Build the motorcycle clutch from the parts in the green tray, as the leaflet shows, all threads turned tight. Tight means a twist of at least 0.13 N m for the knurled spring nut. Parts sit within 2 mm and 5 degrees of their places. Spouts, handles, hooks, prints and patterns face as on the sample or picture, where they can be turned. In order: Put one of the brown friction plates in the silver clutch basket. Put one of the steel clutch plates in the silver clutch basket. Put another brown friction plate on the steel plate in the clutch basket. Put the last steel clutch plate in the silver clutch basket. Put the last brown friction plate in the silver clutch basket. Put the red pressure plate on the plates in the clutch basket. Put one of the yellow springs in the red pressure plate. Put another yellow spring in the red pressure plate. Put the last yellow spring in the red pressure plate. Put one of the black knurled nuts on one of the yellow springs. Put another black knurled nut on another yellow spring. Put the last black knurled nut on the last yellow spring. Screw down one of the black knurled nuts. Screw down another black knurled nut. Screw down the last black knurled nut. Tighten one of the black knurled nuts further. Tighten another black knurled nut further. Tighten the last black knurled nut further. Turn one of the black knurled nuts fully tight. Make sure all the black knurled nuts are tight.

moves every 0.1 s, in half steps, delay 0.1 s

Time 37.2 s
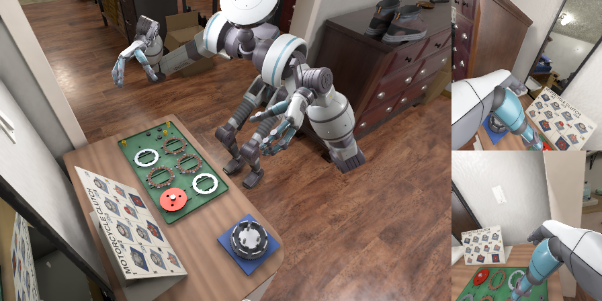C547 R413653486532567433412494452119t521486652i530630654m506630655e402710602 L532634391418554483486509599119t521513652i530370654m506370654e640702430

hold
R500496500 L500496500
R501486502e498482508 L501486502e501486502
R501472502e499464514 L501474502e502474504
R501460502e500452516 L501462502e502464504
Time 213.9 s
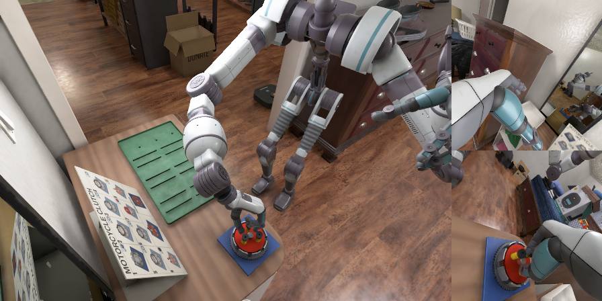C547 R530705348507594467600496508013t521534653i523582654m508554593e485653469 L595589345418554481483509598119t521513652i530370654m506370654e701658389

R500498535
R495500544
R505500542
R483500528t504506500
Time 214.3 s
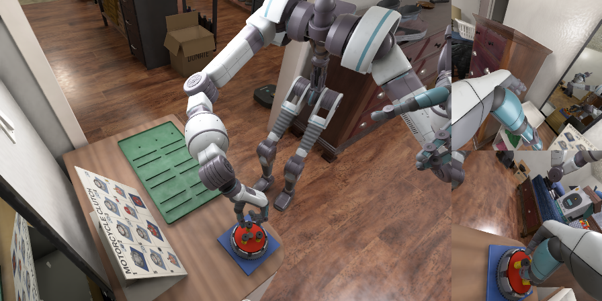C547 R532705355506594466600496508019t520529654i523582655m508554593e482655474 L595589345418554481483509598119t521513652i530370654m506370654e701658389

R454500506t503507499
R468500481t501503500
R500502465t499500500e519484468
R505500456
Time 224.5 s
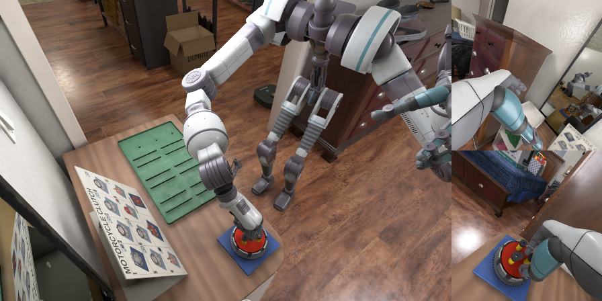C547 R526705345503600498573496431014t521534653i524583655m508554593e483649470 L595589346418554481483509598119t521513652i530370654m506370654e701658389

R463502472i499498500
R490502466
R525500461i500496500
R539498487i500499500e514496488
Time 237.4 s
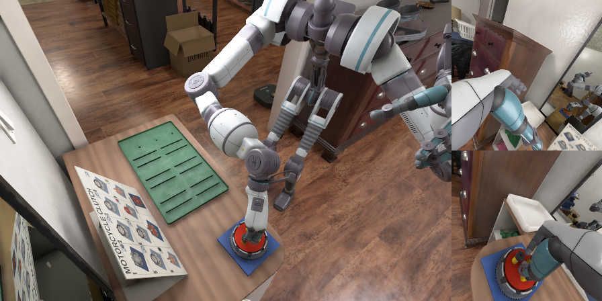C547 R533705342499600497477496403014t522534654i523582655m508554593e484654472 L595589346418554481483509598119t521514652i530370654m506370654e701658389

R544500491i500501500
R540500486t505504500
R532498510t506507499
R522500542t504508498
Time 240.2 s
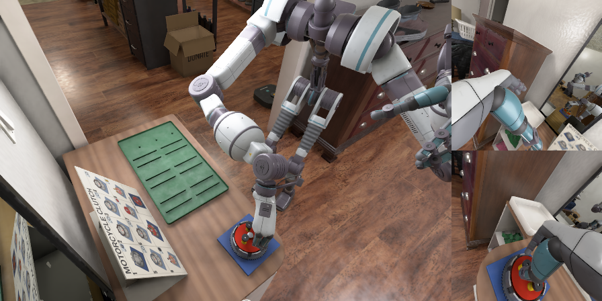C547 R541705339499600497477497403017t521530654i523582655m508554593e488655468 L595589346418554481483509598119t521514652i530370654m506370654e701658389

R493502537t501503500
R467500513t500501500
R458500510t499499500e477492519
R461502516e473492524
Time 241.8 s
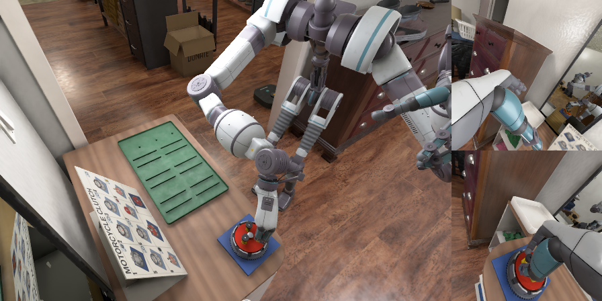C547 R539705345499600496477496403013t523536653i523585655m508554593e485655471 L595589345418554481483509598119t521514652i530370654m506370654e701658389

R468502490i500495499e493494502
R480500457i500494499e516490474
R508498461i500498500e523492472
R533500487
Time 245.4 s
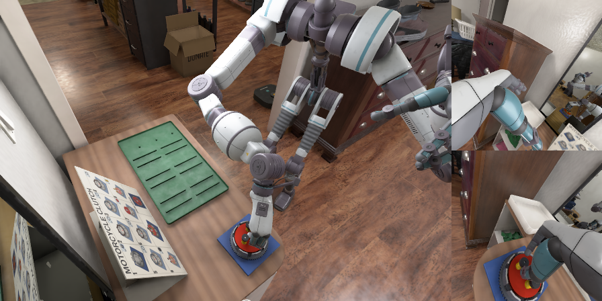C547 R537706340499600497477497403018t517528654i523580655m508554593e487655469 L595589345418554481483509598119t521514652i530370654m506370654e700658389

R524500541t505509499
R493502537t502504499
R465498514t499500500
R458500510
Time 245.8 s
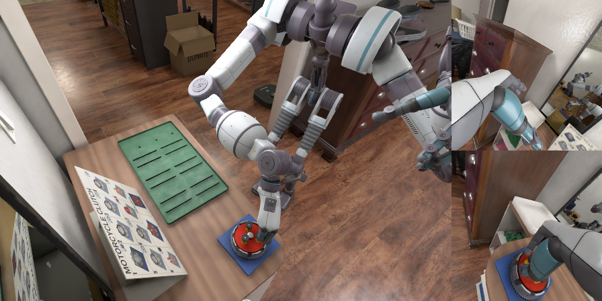C547 R542705345499600496477496403012t523535653i523582655m508554593e486656471 L595589345418554481483509598119t521514652i530370654m506370654e701658389

R461504516e475494524
R468502490i499494499e490488502
R478498456i500494499
R507500463i500498500
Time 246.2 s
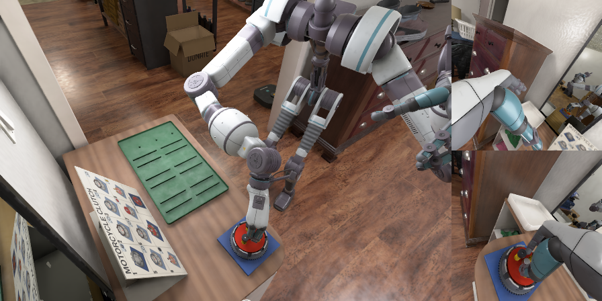C547 R534705345499600496477496403014t522534653i523583655m508554593e482654474 L595589345418554481483509598119t521514652i530370654m506370654e700658389

R532500486
R542500490i500501500
R539498481t505503500
R522498493t507507500
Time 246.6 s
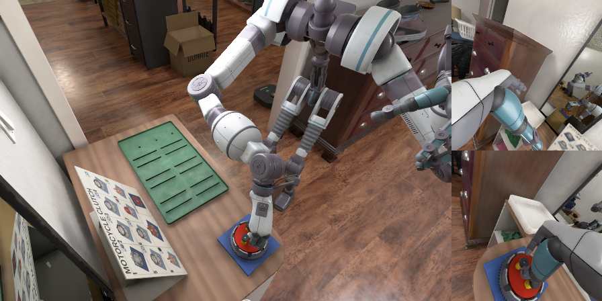C547 R537706340499600497477497403019t516528653i523582655m508554593e487654469 L595589345418554481483509598119t521514652i530370654m506370654e700658389

R506500514500498500500t507511499
R487502523500486500500t504508499e471494525
R481504518499474499500t502505499e466486525
R485502508499466499500t499501500
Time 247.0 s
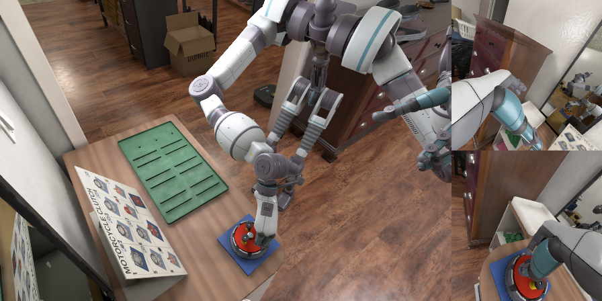C547 R540706341499600497481497402012t524536653i523582655m508554593e486654470 L595589345418554481483509598119t521514652i530370654m506370654e701658389

R494502503500464500500t497500500
R499500499500464500500
R501500499501464499500t497499500
R500500500501464499500
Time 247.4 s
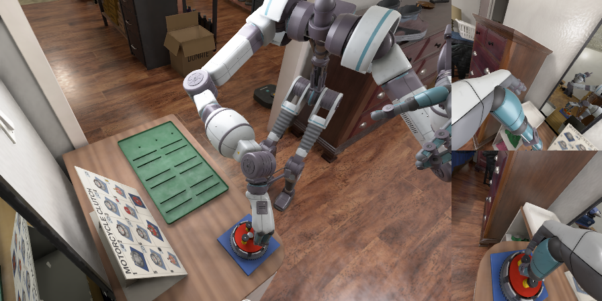C547 R538706343499600496506496400012t523536653i523582655m508554593e481651472 L595589345418554481483509598119t521514652i530370654m506370654e701658389

R499498499500466497500t498499500
R500500500500478497500t499499500
Rt500499500
R500500500500500500500
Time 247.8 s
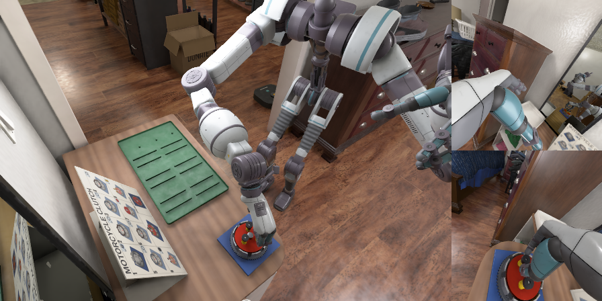C547 R537706342501600497528497404013t521535653i523582655m508554593e480648472 L595589345418554481483509598119t521514652i530370654m506370654e701658389

hold
hold
Rt501502500i500499500
Rt500505500i500496500
hold
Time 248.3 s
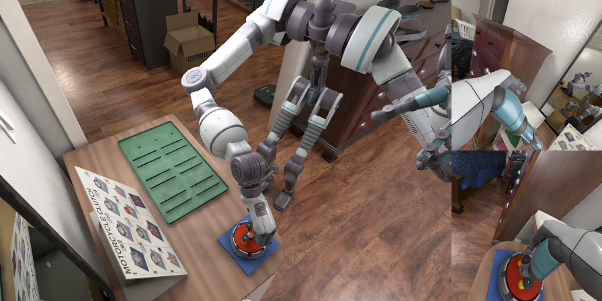C547 R537706342501600497528497404013t521535653i523582655m508554593e480649472 L595589345418554481483509598119t521514652i530370654m506370654e701658389

Rt501500500i500496500
Rt500499500i500496500
Rt500502500i500499500
Rt501511498i501492498m500500498
Rt502520495i503485495m501499496
Rt502525492i503479493
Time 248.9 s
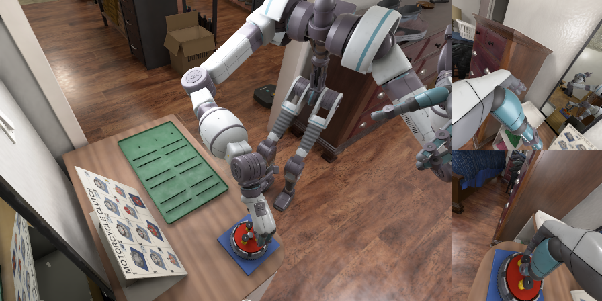C547 R537706342501600497528497404008t521537654i523577655m508554592e480649472 L595589345418554481483509598119t521514652i530370654m506370654e701658389

Rm500500496
Rt502524492i503479492m500500496
Rm500500496
Rm500500496
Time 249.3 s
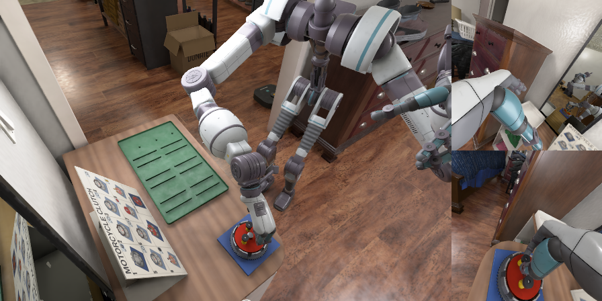C547 R537706343501600497528497404006t521539653i524577655m509554587e480649472 L595589345418554481483509598119t521514652i530370654m506370654e701658389

R501500499500502500500m500500496
R503500500500516500500
R503500500500530500500m500500496e503506500
R501500499500538500500
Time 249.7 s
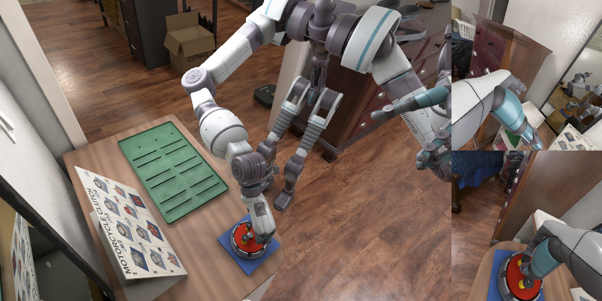C547 R537706343501600497523497403006t521538653i524576654m509554583e480649473 L595589345418554481483509598119t521514652i530370654m506370654e701658389

R500500500500540500500
R500500500499540501500t505523492i503480493m500502498
R499500499499538501500
R499498499499524501500t508523493
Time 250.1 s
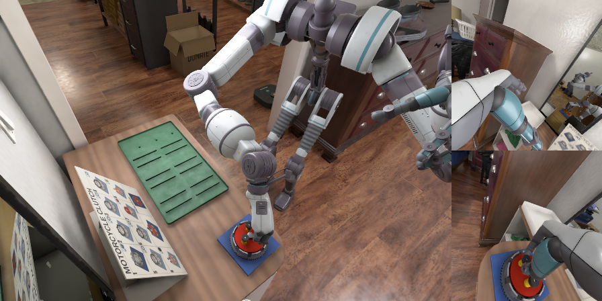C547 R538706343501600497495497400005t517539653i524576654m509554579e482652472 L595589345418554481483509598119t521514652i530370654m506370654e701658389

hold
R499500499501502501500
hold
Rt509524493
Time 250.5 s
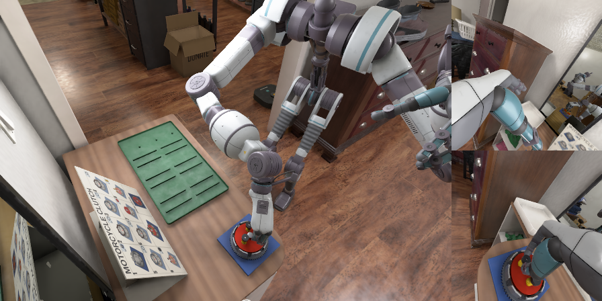C547 R538706343500600496485496401006t517539653i524576654m509556578e484654471 L595589345418554481483509598119t521514652i530370654m506370654e701658389

R500500500500502500500
R500500500500512500500
R500500500500522500500e510504493
R500500500500528500500
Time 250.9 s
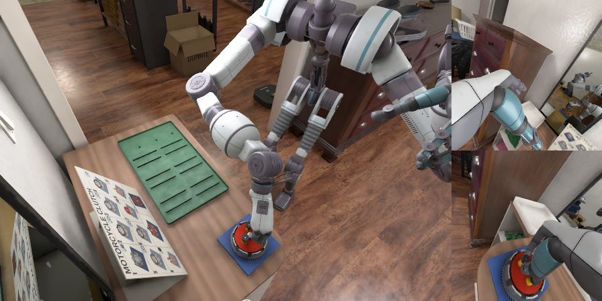C547 R537706343500600497481497402007t519539653i524576654m509556578e484654471 L595589345418554481483509598119t521514652i530370654m506370654e701658389

R501500499499528501500
R501500499499528501500
R500500500500526500500
R500500500500518500500
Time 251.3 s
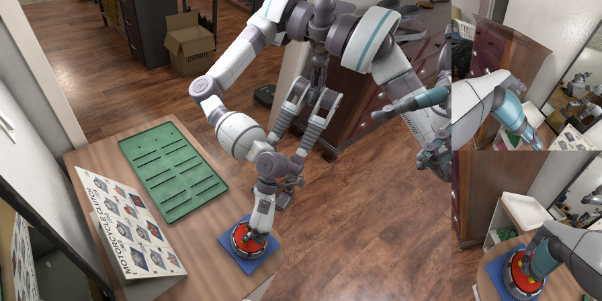C547 R537706343499600496462496408007t519538653i524576654m509556578e488656469 L595589345418554481483509598119t521514652i530370654m506370654e701658389

Rt509524492
hold
hold
R501500499501506501500
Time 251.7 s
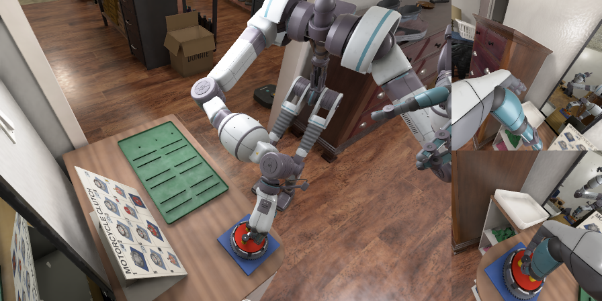C547 R537706343499600496455496411007t519539653i524576654m509556578e489657468 L595589345418554481483509598119t521514652i530370654m506370654e701658389

R501500499501518501500e514498488
R501500499500528500500
R501500499500530500500
R501500499500530500500
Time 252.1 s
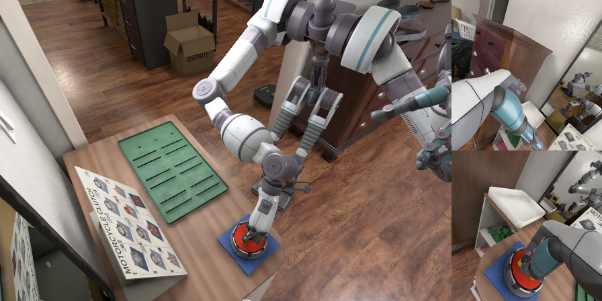C547 R537706343498600497446497416007t519539653i524576654m509556578e492657466 L595589345418554481483509598119t521514652i530370654m506370654e701658389

R500500500500532500500
R500500500500524503500t510524492i503481494
R501500499500512503500
hold
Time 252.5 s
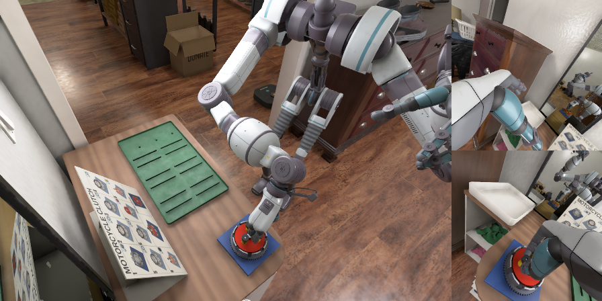C547 R537706343498600497430497429007t520539653i524576654m509556578e497659463 L595589345418554481483509598119t521514652i530370654m506370654e701658389

hold
R500500500500504500500e501494496
R501500499500514500500e511496488
R501500499500526500500
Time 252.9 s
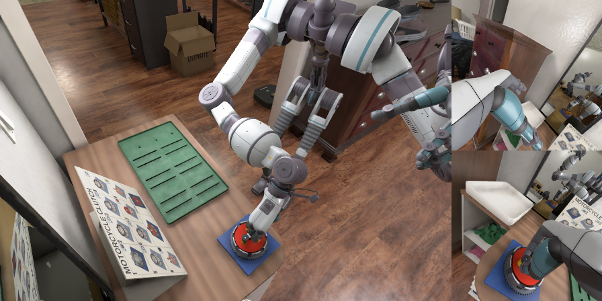C547 R537706343498600497428496430007t522539653i524576655m509556578e498659463 L595589345418554481483509598119t521514652i530370654m506370654e701658389

R501500499500532500500
R501500499500534500500e527488473
R501500499501534501500e521470468
R500500500501532501500e519466468
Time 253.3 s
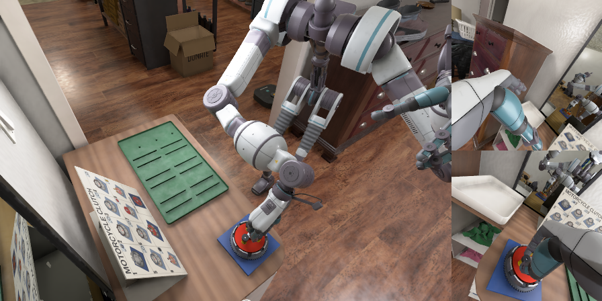C547 R538706343498600498415497447007t522539653i524576655m509556578e503658459 L595589345418554481483509598119t521514652i530370654m506370654e701658389

R500500500500520500500
R500500500500508500500
hold
hold
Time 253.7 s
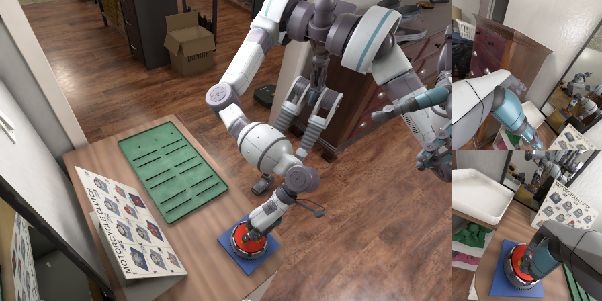C547 R538706343497600498409496460007t522539653i524576655m509556578e505654455 L595589345418554481483509598119t521514652i530370654m506370654e701658389

Rt505518495i502485495
Rt502506499i501495499
Rt500499500i500501500
hold
Rt501500500i500501500
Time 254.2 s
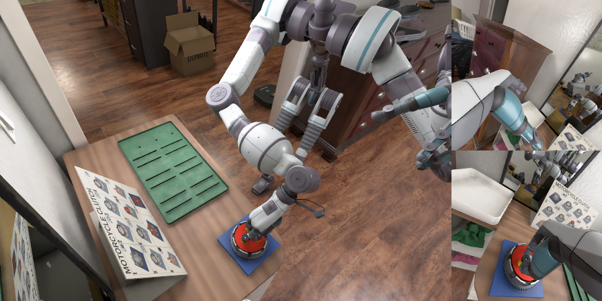C547 R538706343497600498409496460008t521538654i524577655m509556578e505654455 L595589345418554481483509598119t521514652i530370654m506370654e701658389

Rt501500500i500501500
Rt501498500i499503500
Rt501497499i499503499
hold
Rt500498500i500501500m500499504
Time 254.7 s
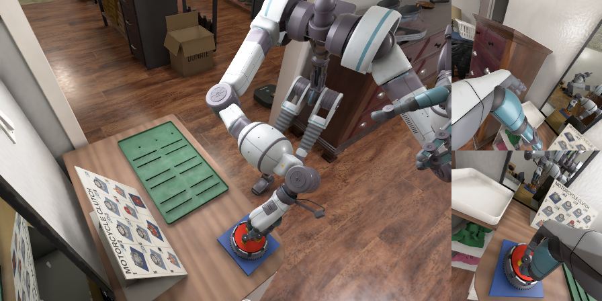C547 R538706343497600498408496460012t522535653i523581655m509556578e505654455 L595589345418554481483509598119t521514652i530370654m506370654e701658389

Rt499500500m500500507
Rm500500507e496488496
Rm500497506
Rm500498506
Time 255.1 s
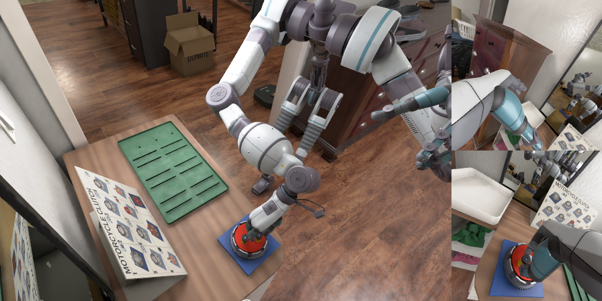C547 R538706343497600498408496460014t522534653i523582655m509555584e505654454 L595589345418554481483509598119t521514652i530370654m506370654e701658389

R500502500m500500506e497494497
hold
Rm500501502
R500498500m500500502
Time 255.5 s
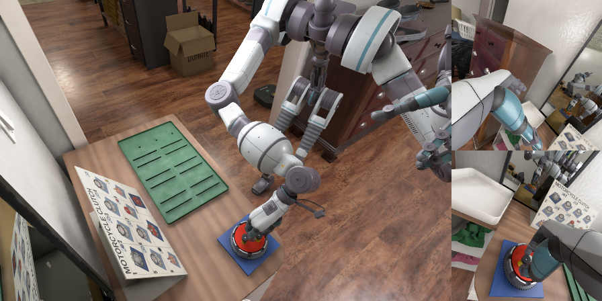C547 R538706343497600498408496460013t521534653i523582655m509554591e504652454 L595589345418554481483509598119t521514652i530370654m506370654e701658389

R500486500500496500500e487478496
R500476500500488500500e473460497
R499476501500478500500e463462504
R499484501501468499500
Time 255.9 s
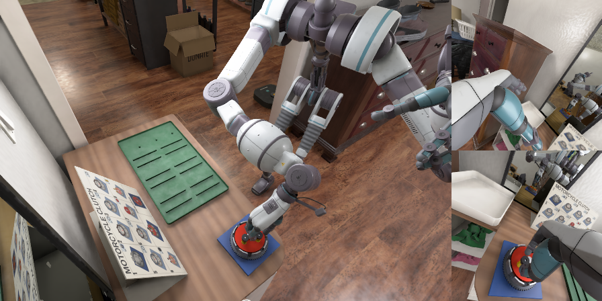C547 R538703343497600498410496456013t521534653i523582655m509554593e502648453 L595589345418554481483509598119t521514652i530370654m506370654e701658389

R497488500501462499500
R496488499500462500500
R494490500499462499500e463500528
R493490499499462499500e464502530
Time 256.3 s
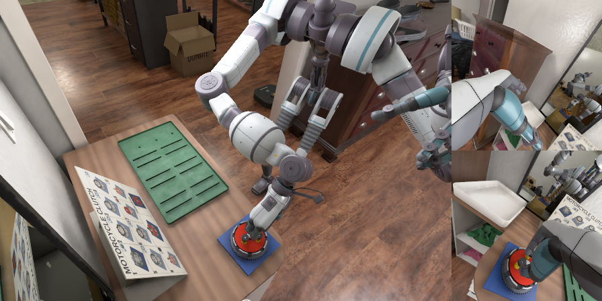C547 R537700343497600498424496435013t521534653i523582655m509554593e493644457 L595589345418554481483509598119t521514652i530370654m506370654e701658389

R490494499500462497500
R489494498500464497500
R486498498499464499500
R486500498500462500500
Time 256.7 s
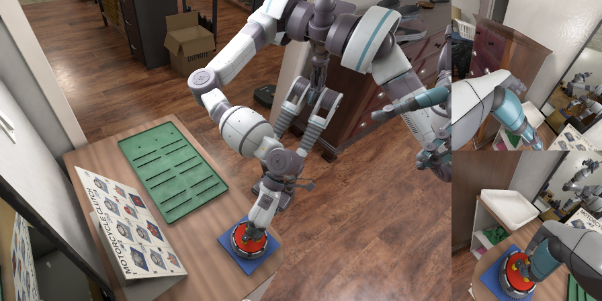C547 R536699342498600497445497417013t521534653i523582655m509554593e486644463 L595589345418554481483509598119t521514652i530370654m506370654e701658389

R487500499500462500500e468486523
R489500498499462499500e471484522
R487500496500462497500e474486522
R486500498500464497500e478488518
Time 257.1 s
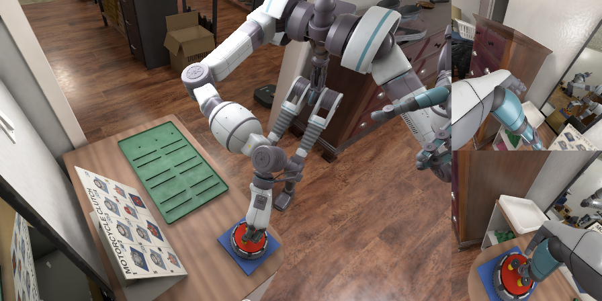C547 R533699342498600497470496405013t521534653i523582655m509554593e480641468 L595589345418554481483509598119t521514652i530370654m506370654e701658389

R486502498500464497500e479488516
R487502496501462499500
R487500496500462500500
R489500498499462499500
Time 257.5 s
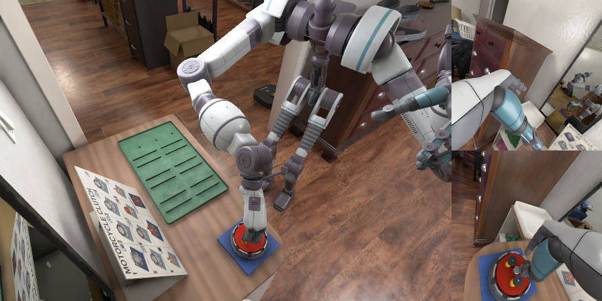C547 R530699341500600497498497400013t521534653i523582655m509554593e476638471 L595589345418554481483509598119t521514652i530370654m506370654e701658390

R486500498500464497500
R486500498501464499500
R487502496500462500500
R490504496499462499500e501496496
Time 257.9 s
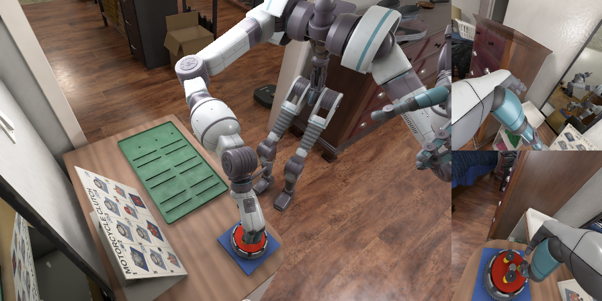C547 R528699341501600497525497403013t521534653i523582655m509554593e474636472 L595589345418554481483509598119t521514652i530370654m506370654e701658390

R491508498500464497500
R491510498500464500500
R496514499500462500500
R499516499500464500500
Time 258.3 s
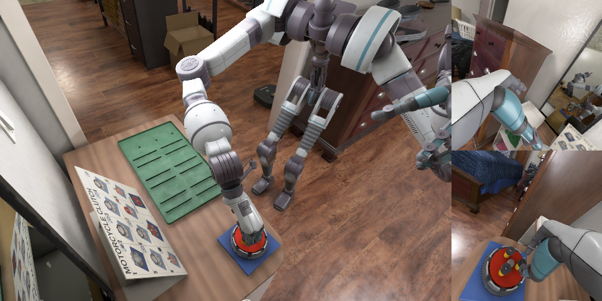C547 R526700340502600497551496414013t521534653i523582655m509554593e476637471 L595589345418554481483509598119t521514652i530370654m506370654e701658389

R499522499500478500500
R500524500
R501516501500498500500
hold
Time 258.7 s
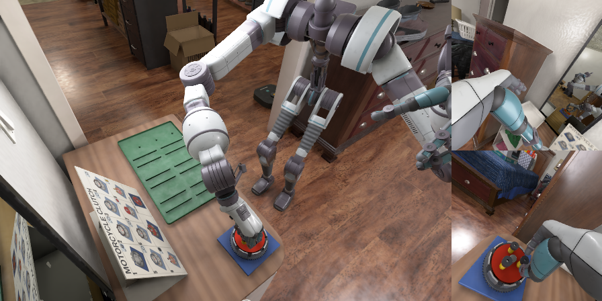C547 R526705340503600497565496424013t521534653i523582655m509554593e479641469 L595589345418554481483509598119t521514652i530370654m506370654e701658389

hold
hold
R505500510
R511500521
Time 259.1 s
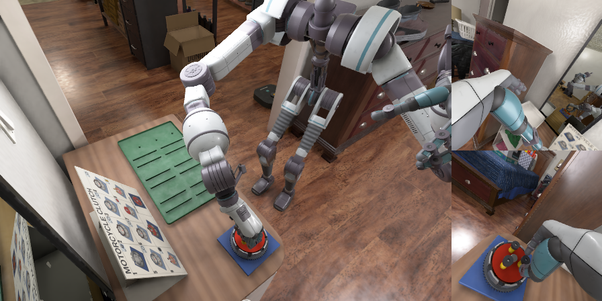C547 R526705340503600497565496424013t521534653i523582655m509554593e479641469 L595589345418554481483509598119t521514652i530370654m506370654e701658389

R505502530e480496519
R498500528
R487500502
R482502472
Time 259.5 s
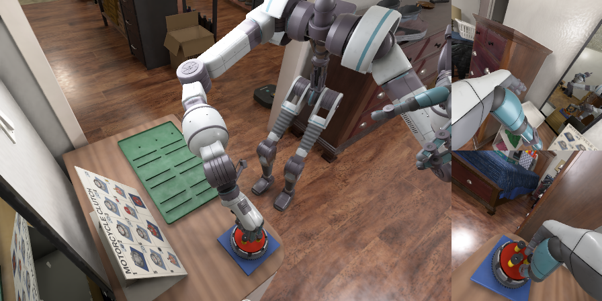C547 R526705346502600497565496424014t521534653i523582655m509554593e475640473 L595589345418554481483509598119t521514652i530370654m506370654e700658390

R469500469
R461500478
R486500468
R520500458i500496499
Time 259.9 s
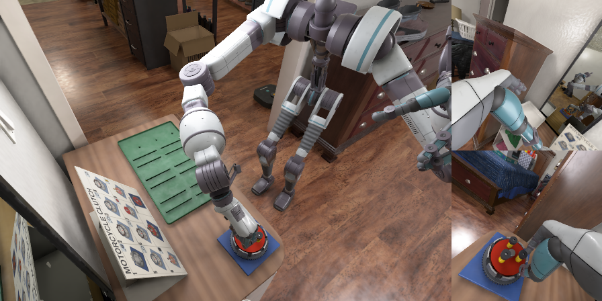C547 R521705340503600497565496424014t521534653i523584655m509554593e478641470 L595589345418554481483509598119t521514652i530370654m506370654e701658390

R538500483e517494478
R532500519
R532500527i500501500
R536500520t505503500
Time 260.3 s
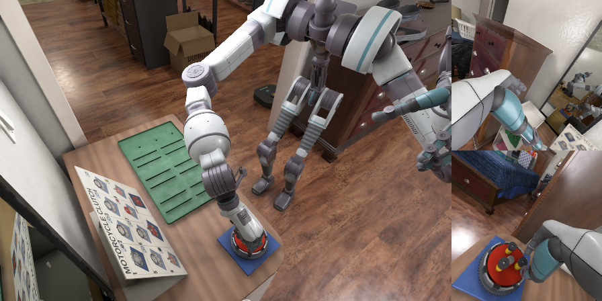C547 R527706339502600497565497424018t517530653i523581654m509554593e480640467 L595589345418554481483509598119t521514652i530370654m506370654e700658389

R519498512t506506500
R492500509t505508499
R476502502t503507499
R476504497t501505499
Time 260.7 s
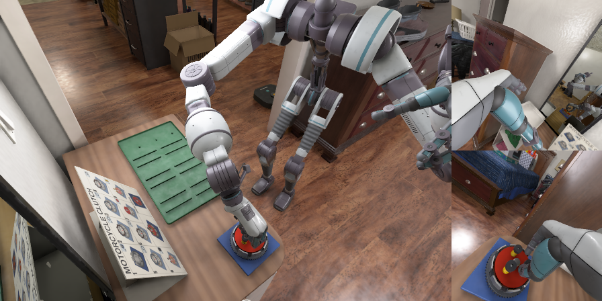C547 R528705341502600497565496424014t523534653i523582655m509554593e479641468 L595589345418554481483509598119t521514652i530370654m506370654e701658389

R486504495t500503500
Rt498502500
R501500499t498501500
Rt498500500
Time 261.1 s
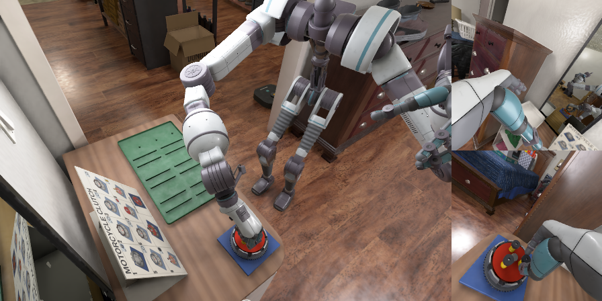C547 R526706340503600497565496424011t523537653i523582655m509554593e479641469 L595589345418554481483509598119t521514652i530370654m506370654e701658389

Rt498500500
Rt498499500
Rt499500500
Ri500496500
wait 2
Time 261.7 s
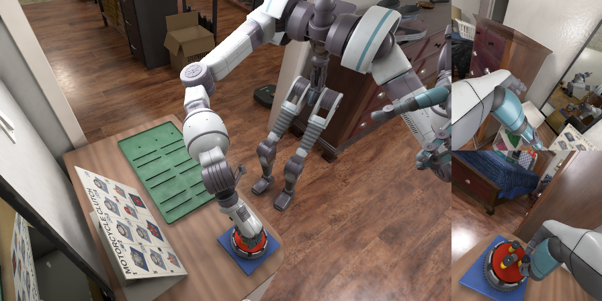C547 R526706340502600497565496424011t521535653i523581655m509554593e479641469 L595589345418554481483509598119t521514652i530370654m506370654e701658389

Ri501496500
hold
Ri501496500
Rt501508498i501494498m500500499
Rt501517495i502486495m500500496
Rt502523493i503480492
